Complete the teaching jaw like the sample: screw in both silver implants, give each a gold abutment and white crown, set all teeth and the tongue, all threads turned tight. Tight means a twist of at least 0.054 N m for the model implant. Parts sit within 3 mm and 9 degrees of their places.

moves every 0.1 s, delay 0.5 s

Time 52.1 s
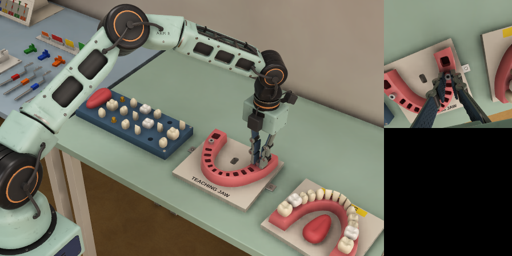C540 R546731499500600500562501422014e466630483

R499499500500500500508
hold
hold
R501501500500487500500
R500500500500465500500
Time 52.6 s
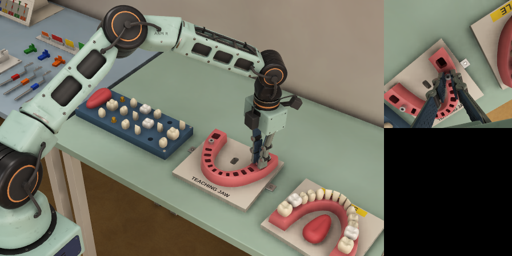C540 R546731499500600500554500416015e465630484

R500500500500450500500
R500500499500446500500
R501500499500445500500
R501499499500445500500
R500500500500445500500
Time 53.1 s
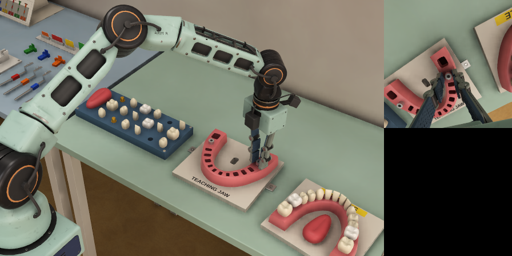C540 R546731499500600500573500432022e466629483

R500500500500446500500
R500500500500445500500e506495491
R501500500500445500500
R500500500500446500500
R500500500500445500500
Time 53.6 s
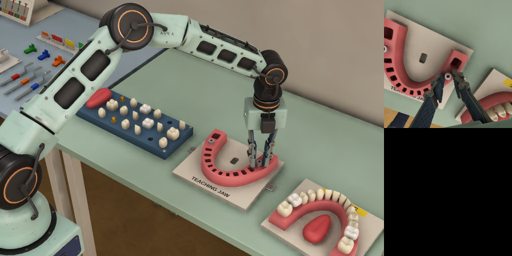C540 R546731499500600501596500528022e469624476

R500500500500444500500
R501499500500445500500
R500500500500446501500
R500500500500445500500
R500500501500445500500
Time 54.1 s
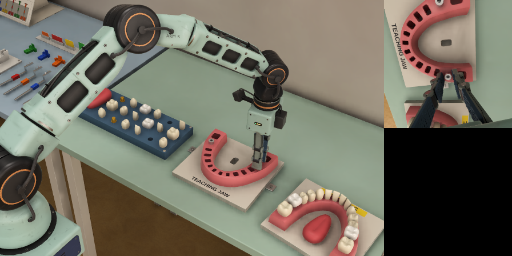C540 R546731499500600501523499597022e473621470

R500500501500445500500
R500500500500445500500
R500500500500446500500
R500500500500446500500
R500500500500446500500e506500491
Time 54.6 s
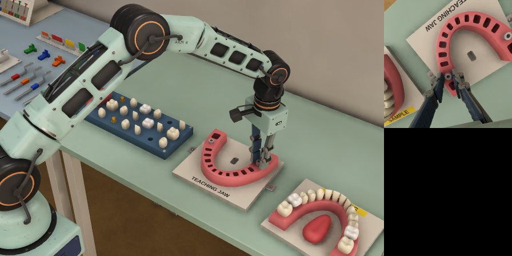C540 R546730499499600501427499569022e478619463

R500500500500445500500
R499500500500445500500
R499501500500446500500
R499501500500445500500
R500500500500446500500
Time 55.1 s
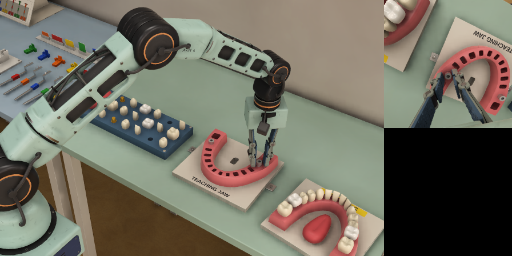C540 R546730499499600500404500471022e482618457

R500499500500446500500
R500500500500445500500
R500500499500445500500
R500500499500458500500
R500500500500480500500
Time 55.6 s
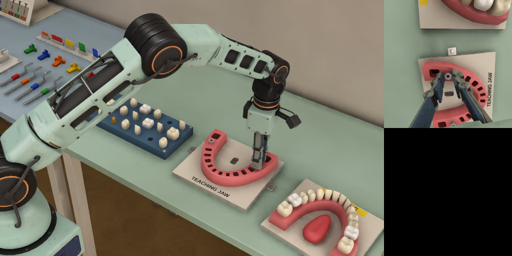C540 R546730499500600500477500403022e486619450

hold
hold
hold
R500500500500500500478
hold
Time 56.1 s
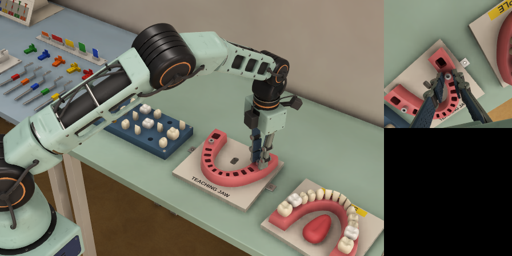C540 R546730499500600500554500416022e489621445

hold
hold
hold
hold
R499500501500513500500
R500500501500535500500
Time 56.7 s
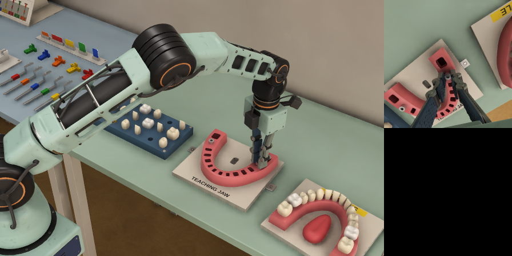C540 R546730499500600500554500416014e489621445

R500500501500549500500
R500500501500553500500
R500500501500554500500
R500500501500554500500
R500500501500554500500
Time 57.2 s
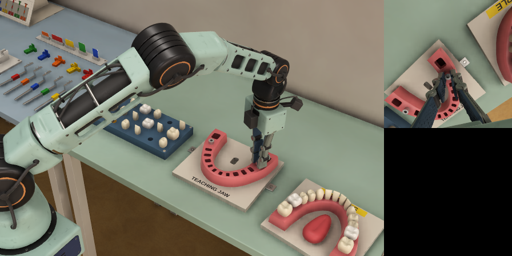C540 R546730499500600500532500405014e488620446

R500500501500553500500
R500500501500554500500
R500500501500554500500
R500500501500554500500
R500500500500554500500e490500515
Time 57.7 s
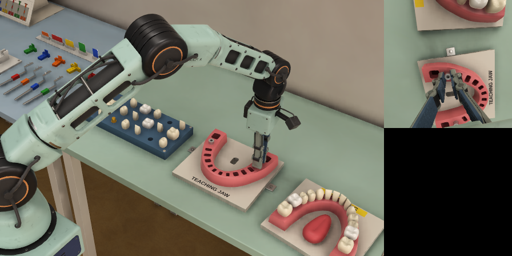C540 R546730499499600500436500423014e484619453

R500500500500553499500
R500500500499554500500
R500500500500554500500
R500500500500553500500
R500500500500554500500
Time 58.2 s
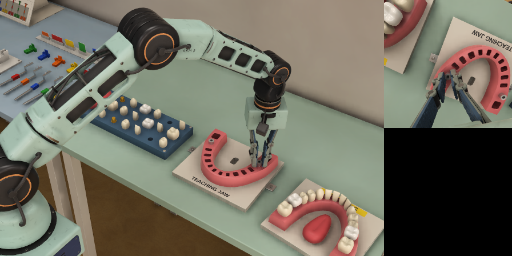C540 R546731499499600501401499516014e480619460

R500500500500554500500
R500500500500554500500
R500500500499554500500
R500500500499553500500
R500500500500555500500
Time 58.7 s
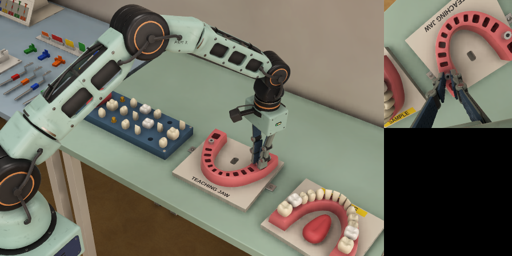C540 R546731499499600501463499593014e476620467

R500500500500554500500
R499500500499554500500
R499500500499553500500
R499500500500554500500
R499500500500554500500
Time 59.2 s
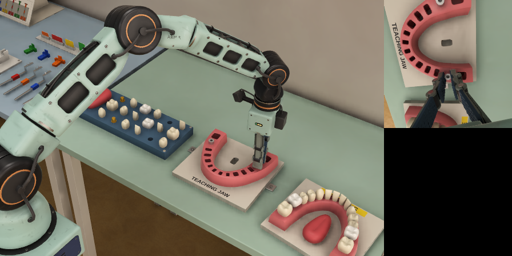C540 R546731499499600501560500580014e472622473

R499500500500554500500e492510513
R499500500499554500500
R499500501499554500500
R499500501500554500500
R499500501500554500500
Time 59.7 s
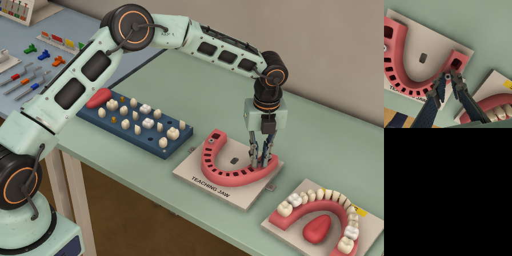C540 R546731499500600501599500490014e468626479

R500500501500542500500
R499500501500521500500
hold
hold
R499500501500500500510
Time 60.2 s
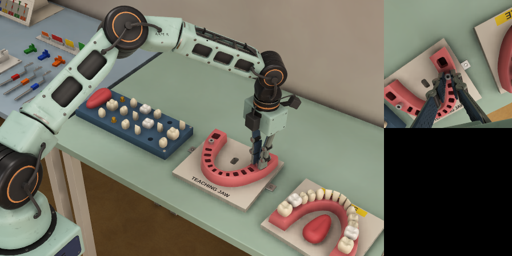C540 R546731499500600500543500409015e465631484

R499500501500500500508
R500500500
hold
R500499499
R497491501500498500500
